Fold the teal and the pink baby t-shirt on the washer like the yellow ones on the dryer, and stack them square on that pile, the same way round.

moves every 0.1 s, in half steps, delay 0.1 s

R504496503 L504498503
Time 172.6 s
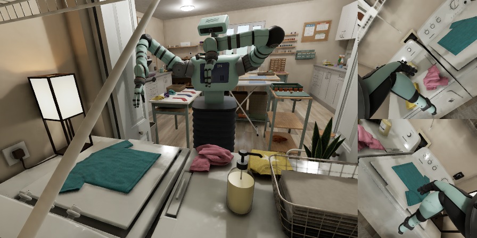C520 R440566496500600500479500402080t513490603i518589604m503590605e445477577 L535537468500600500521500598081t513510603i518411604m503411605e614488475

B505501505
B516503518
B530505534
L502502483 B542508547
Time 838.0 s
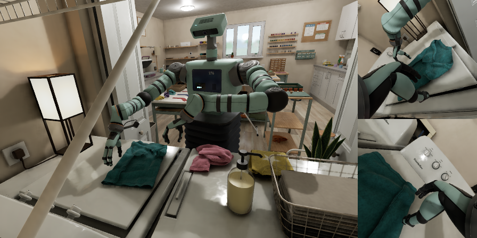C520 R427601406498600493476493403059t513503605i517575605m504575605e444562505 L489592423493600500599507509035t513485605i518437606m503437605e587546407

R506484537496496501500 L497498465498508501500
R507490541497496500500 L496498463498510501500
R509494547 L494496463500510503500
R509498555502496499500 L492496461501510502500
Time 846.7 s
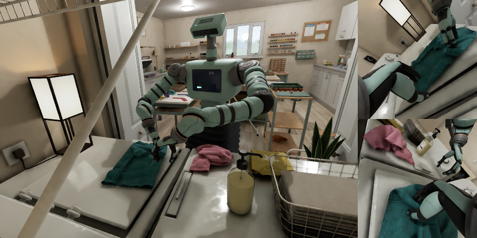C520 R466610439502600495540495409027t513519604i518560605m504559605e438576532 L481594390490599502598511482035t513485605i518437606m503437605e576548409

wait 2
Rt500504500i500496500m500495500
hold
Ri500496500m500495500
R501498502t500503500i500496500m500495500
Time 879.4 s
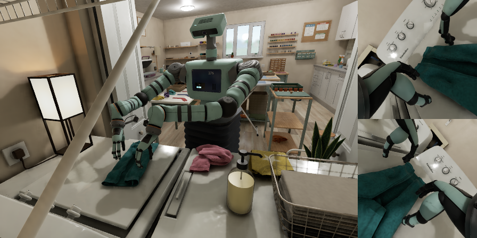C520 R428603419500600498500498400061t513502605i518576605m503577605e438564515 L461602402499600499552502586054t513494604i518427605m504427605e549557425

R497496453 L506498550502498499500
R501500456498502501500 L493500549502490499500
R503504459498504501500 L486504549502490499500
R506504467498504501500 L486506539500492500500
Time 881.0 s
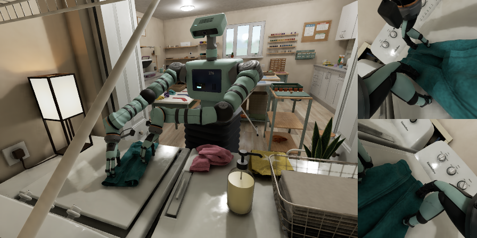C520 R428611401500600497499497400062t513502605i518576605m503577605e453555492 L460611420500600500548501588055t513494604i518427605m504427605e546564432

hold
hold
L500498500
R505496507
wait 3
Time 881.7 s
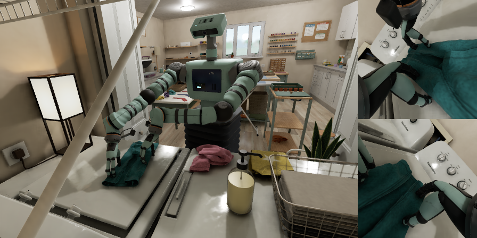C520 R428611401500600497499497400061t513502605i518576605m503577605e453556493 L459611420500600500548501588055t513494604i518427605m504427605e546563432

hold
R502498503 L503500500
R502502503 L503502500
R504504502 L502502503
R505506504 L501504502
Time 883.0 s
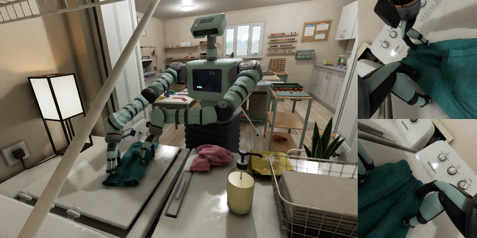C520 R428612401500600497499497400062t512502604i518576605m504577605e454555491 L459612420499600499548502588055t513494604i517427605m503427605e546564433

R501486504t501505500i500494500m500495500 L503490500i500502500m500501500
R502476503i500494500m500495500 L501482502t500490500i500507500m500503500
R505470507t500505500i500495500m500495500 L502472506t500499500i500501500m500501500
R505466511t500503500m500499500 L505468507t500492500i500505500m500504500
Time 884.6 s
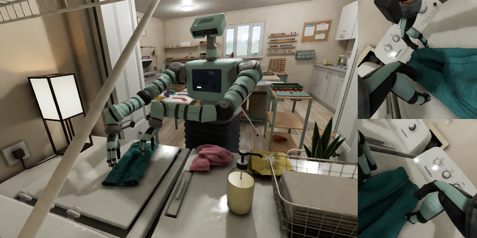C520 R429603405501600496501496400045t512510604i518568605m504568605e446559501 L460604423499600499550502587045t513490605i518432605m503431605e546563431

R504488537498492497500 L507488524498506501500
R504488541497492495500 L510488528497506502500
R505488545497490495500 L508488529497508502500
R506490547497490495500 L507488531497510502500
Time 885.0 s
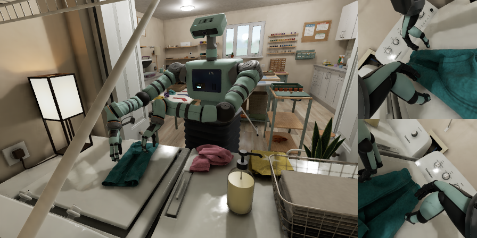C520 R429601413504600494506494400045t512510604i518568605m504568605e441563509 L461602428497600497554504584045t513490605i518432605m503431605e548564431

R506492550495490493500 L509490533497510502500
R506492554495488493500 L509492533497510502500
R506492557495488493500 L510492535497510502500
R506494557497490495500 L508494536497508502500
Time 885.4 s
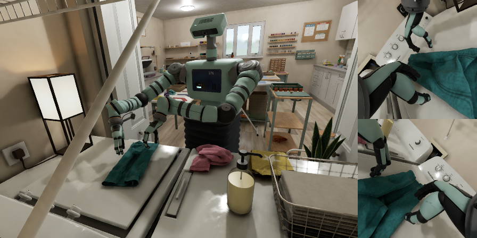C520 R430600423509599491514490402045t512510604i518568605m504568605e436567521 L462600434495600495560507580045t513490605i518432605m503431605e549566431

R509498557497494495500 L508498536498508501500
R509500557 L507500534498508501500e498502504
R509502557502498499500 L506500533498506501500e496500505
R509504555 L503502532498504501500
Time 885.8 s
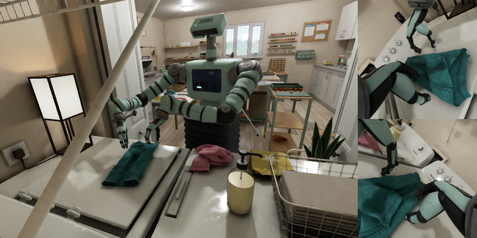C520 R431599436512599489518487403045t512510604i518568605m504568605e434570534 L463600442494600493565510576045t513490605i518432605m503431605e549567432

R510506552 L502506530498504501500
R508508550 L502506528498506501500
R508510546 L502506528
R509510540 L502508523500504503500
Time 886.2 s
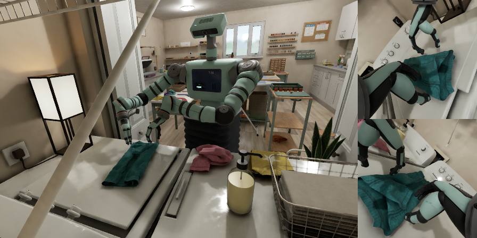C520 R432601448512599489519487403045t512510604i518568605m504568605e433571546 L463602449493599492567511573045t513490605i518432605m503431605e548569434

R506508537 L499508520
R507506531 L501506519500502500500
R507506527 L502504516500502500500
R504502517 L503502508
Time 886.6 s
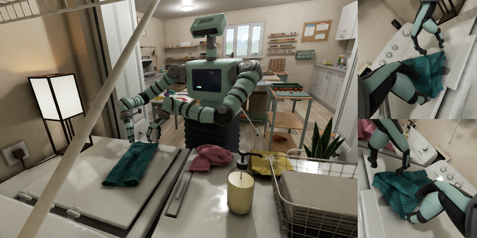C520 R434604456512599490519487403045t512510604i518568605m504568605e433572554 L462604454492599492569512572045t513490605i518432605m503431605e547570437

hold
hold
hold
hold
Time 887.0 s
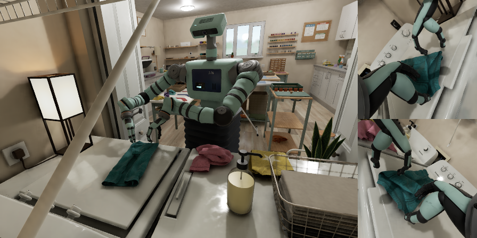C520 R434604458513599490519487403045t512510604i518568605m504568605e433572556 L462604454491599492569512571045t513490605i518432605m503431605e547571437

hold
R502498499
hold
hold
hold
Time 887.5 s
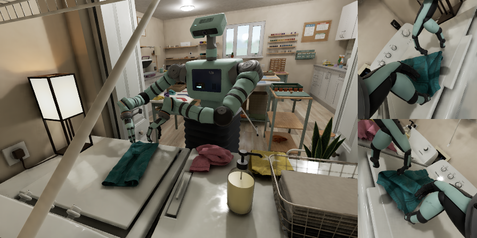C520 R434605458513599490519488403045t512510604i518568605m504568605e433572556 L462604454491599492569512571045t513490605i518432605m503431605e547571437

R503500500 L503502500
R503506500 L503508500
R504510499 L503512500
R504512499 L502514499
R504514499 L502514499498502501500
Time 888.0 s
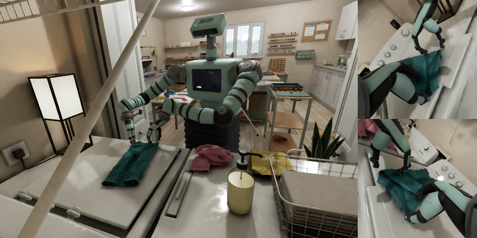C520 R434606458513599490519488403045t512510604i518568605m504568605e434573556 L462606454491599492569512571045t513490605i518432605m503431605e548571437

R504514499 L503514500
R503512500 L504512499
R503508500 L503508498
R503502500 L502504499
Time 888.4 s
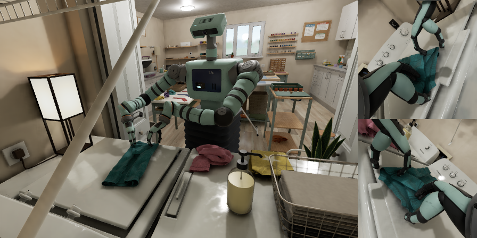C520 R434610457513599490519488403045t512510604i518568605m504568605e435575555 L462610454491599491570513571045t513490605i518432605m503431605e548572438

L503500500
hold
hold
R503498500
R504500499 L503500500
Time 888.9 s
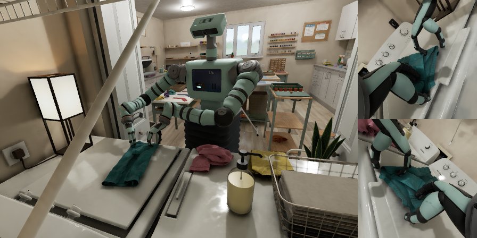C520 R434611457513599490519488403045t512510604i518568605m504568605e435575555 L462611454491599491570513571045t513490605i518432605m503431605e548572438

R504502499 L503502500
R503502500 L503502500
R503502500 L503502500
L503504500
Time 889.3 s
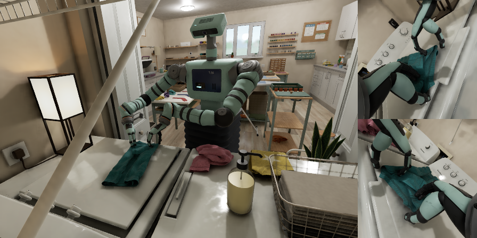C520 R434612457513599490519488403045t512510604i518568605m504568605e436576555 L462612454491599491570513571045t513490604i518432605m503431605e548572438

R503502498 L502502499
Rt501499500 L502502499
R502504499
Lt501501500
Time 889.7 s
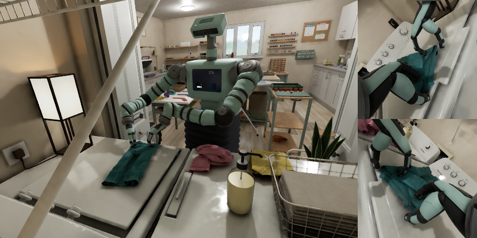C520 R434612457512599490519488403046t512510604i518568605m504568605e436576555 L462612454491599491570512571045t512489604i518432605m503431605e548572438

R503502500
L502504499t501502500
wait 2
R503502500497500500500t501505500i500495500m500495500 L502502499t501495500i500505500m500505500
R503502500496500498500 L502502499498500501500
R503502498496500498500i500495500m500495500 L500500497497500502500t500495500i500505500m500505500
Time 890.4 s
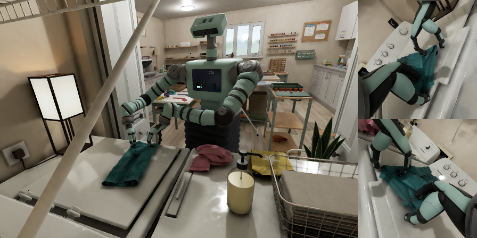C520 R434612457512599490519487403045t512510604i518567605m504567605e436576555 L462612454491599491570512571044t512490604i518433605m503432605e548572438

Rt501505500i500495500m500495500 L499500496495500503500i500505500m500505500
R502502496496500501500i500495500m500495500 Li500505500m500505500
R502500496494500499500t500505500i500496500m500495500 L499502496498498504500t501499500i500505500m500505500
Ri500496500m500495500 L499502496498498504500t501500500i500505500m500505500
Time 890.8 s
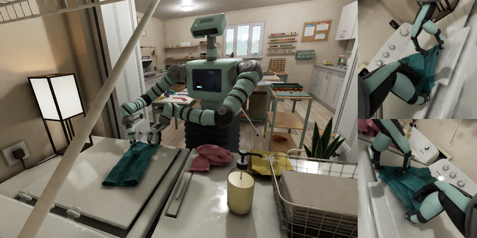C520 R434612457513598487519485403035t513512604i518560605m504560605e436576555 L462612454490599490570514570037t512489604i518440605m504439605e548572438

R502502496496500498500t500505500i500496500m500495500 L499502496495500503500i500505500m500505500
R502502496494500499500t500505500i500496500m500495500 Li500505500m500505500
Ri500496500m500495500 L500502497498500504500i500505500m500505500
R500500497497500500500t500505500i500496500m500495500 L499502496496500505500i500505500m500505500
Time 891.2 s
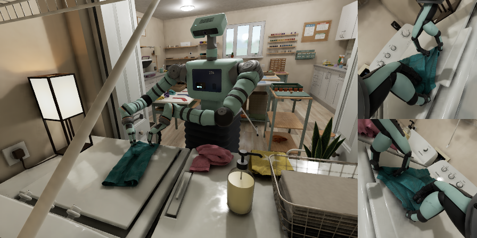C520 R434612456514598485519482403026t513516604i517555605m504555605e437577555 L461611453489599488569517570033t512491604i518446605m504445605e548572438

R502500496497500500500t500505500i500495500m500495500 Li500505500m500505500
R502502496496500501500t500505500i500495500m500495500 L499502496497500502500i500505500m500505500
R503502498494500499500t500505500i500495500m500495500 L499502496495500503500i500506500m500505500
Rt500505500i500495500m500494500 Li500506500m500505500
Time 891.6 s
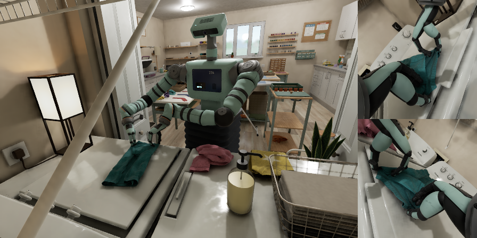C520 R434612455514597482519480404016t513521604i517550605m504549606e437578555 L461611453487598487569519570029t512493604i518451606m504451605e548572438

R502500499t500505500i500495500m500494499 Li500506500m500505500
Rt500505500i500495500m500494499 L502502496i500506499m500506500
R502500499t500505500i500494499m500494499 Li500506498m500506499
Rt500505500i500494499 L502502499t500494500i500502499m500502499
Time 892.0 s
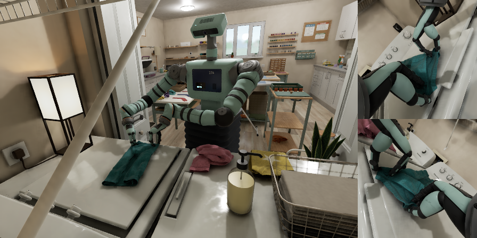C520 R435612455515597481519478404006t513526605i518545606m504543606e438579556 L461611453486598486569520570023t513493604i518458605m504457606e548572438

Rt500507500i500495499m499500500 Lt500486499i499506497m500502498
Rt500506499 Lt501478497i498510495m500504497
Rt500512497i499494498m500495498 Lt502474494i498513493m501507496
Rt501520492i498488494m501491496 Lt501481495i498510495m501507497
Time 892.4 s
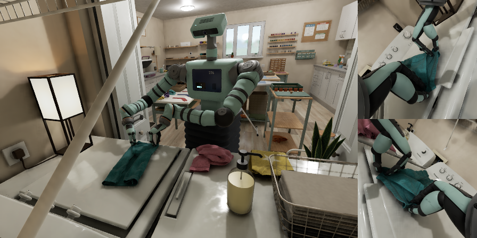C520 R435612455515597481519478404002t513527606i518542605m503543606e438579556 L461611453486598485569520570004t513480603i517466602m503461604e548573438

Rt502526489i498483492m501489495 Lt501485495m500506498
Rt502527489m501489495 Lt502484495
hold
R502498503 L504494502t502483495
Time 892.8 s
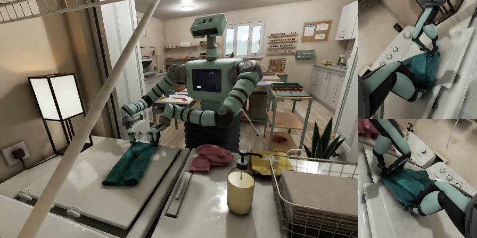C520 R435612455515597481519478404000t514528605i518541605m504541606e438579556 L461612452486598485569521570000t513475603i517469601m504464603e549573438

R503494505498502501500i498483492 L505490504498500501500t502482494
R506490508497502502500 L505488507497500502500m500506497
R507486510496500501500 L507486507496500501500
R510484510496500501500 L509484509494502502500
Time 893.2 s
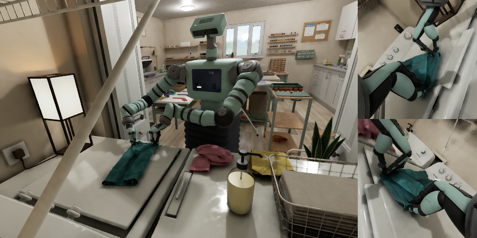C520 R435611456514597479518477404000t513528605i518541605m503540606e438579557 L461610453485598484569522569000t513474603i517468601m504464604e549573438

R510482510494502502500 L510482510494502502500
R511482512494502502500 L511482512493500500500t502482494
R512482514493500500500 L512484514493500500500
R512484516493500500500 L512486514494502502500
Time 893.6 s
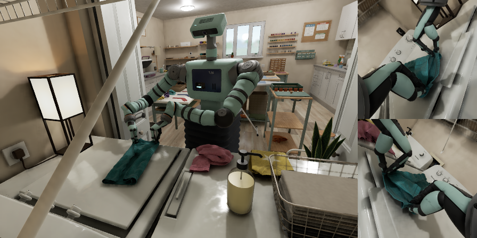C520 R436608458513596475517473405000t513528605i518541605m503540606e439579561 L463607455484597479569526568000t512474603i517468602m504465604e549574439

R513488518494502502500 L513488515494502502500
R515490518491502501500 L515490518491502501500
R518492519491502501500 L517490520491502501500
R521492522491502501500 L519492521491502501500e501506504
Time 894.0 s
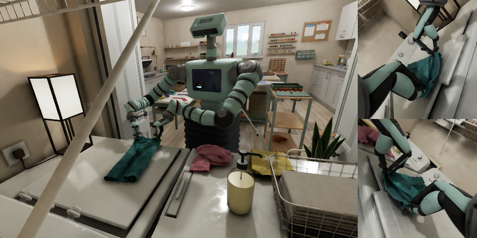C520 R439605461512595470517468407000t513528605i518541605m503540606e440579567 L465605458483595474570530565000t512473603i517468602m503465604e549576440

R522492524491502501500 L519494521491502501500
R522494524492502503500 L519494521491502501500
R519494523492502503500 L522494521491502501500
R521494522491502501500m501490494 L522494521490502502500
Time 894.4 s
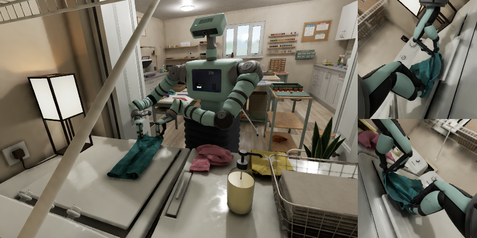C520 R442604466510593463516462409000t513528605i518541605m503540606e444581574 L468604463481593469570535562000t512473603i517468602m503465604e550578442

R521494522491502501500 L519492521492502503500
R519492521491502501500 L517492517492502503500
R517490517491502501500t502527488 L516492516491502501500
R513488515494502502500 L513488515493502500500
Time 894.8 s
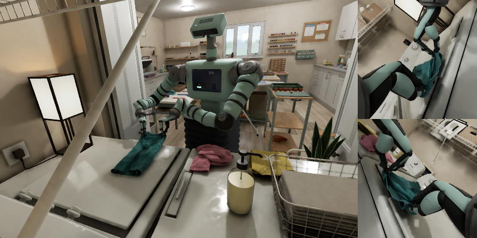C520 R446603471508590457515456411000t513528605i518541605m504540606e449582581 L472603467479590463571540558000t512473603i517468602m503464604e551581444

R512484514496502501500 L512484514496502501500
R512480511496502501500e512504514 L511480509e497500502
R511476509e510502510 L510476508498502501500
R510476510498500501500e502496510 L509474509496502501500
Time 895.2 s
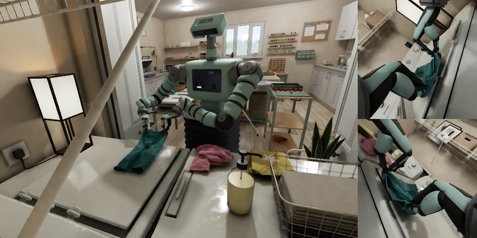C520 R448600474506588453513453413000t513529605i518541605m504540606e452583585 L474600469478589460571543556000t512473603i517468602m503464604e552582446

R509474509498502501500 L507476507
R507476507 L506478505498500501500
R506478505497500500500 L506478505
R505484504 L505484504498500501500
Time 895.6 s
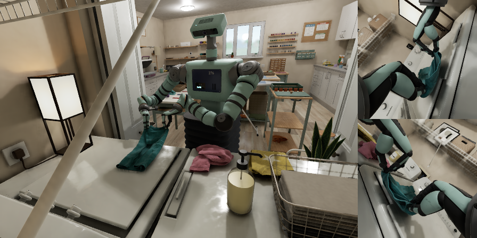C520 R450595475505588452513452413000t513529605i518541605m504540606e452582587 L476595471477588458572544554000t512473603i517468602m503464604e551583447

L504492502
hold
hold
R503490498498500501500 L503490498
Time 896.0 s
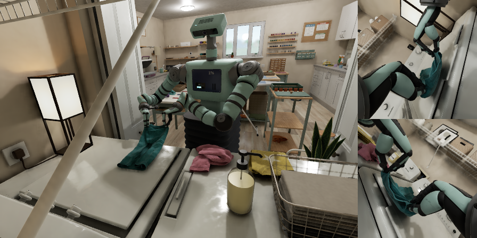C520 R450594476506587452513451414000t513529605i518541605m504540606e452581587 L476593471477588458572545554000t512473603i517468602m503464604e551583448

R504482495497500502500 L503484493497500500500
R504478492497500502500 L503480490496500501500
R503478490496500501500 L503478490496500501500
R502478489496500501500 L502476489496500501500
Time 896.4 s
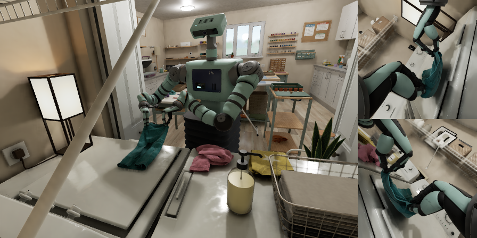C520 R450590474505586450513450415000t513529605i518541605m504540606e451581586 L476590470477587456572546553000t512473603i517467602m503464604e551582447

R502476489496500501500 L502476489494500502500
R501476487494500502500 L502476486494500502500
R501476484 L501476484496500501500e496484483
R502478482494500502500 L499478481496500501500e496482481
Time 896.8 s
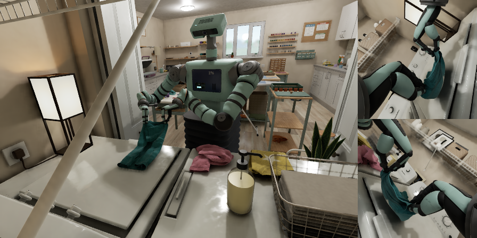C520 R450586472504584447514446417000t513529605i518541605m504540606e450581584 L476586467476585453571548551000t512473603i517467602m503464604e550581446

R501480480 L499482478
R498482480 L498484477500502500500
R498484477503502500500 L497484475504502499500
R496484471506502498500 L495484469507502500500
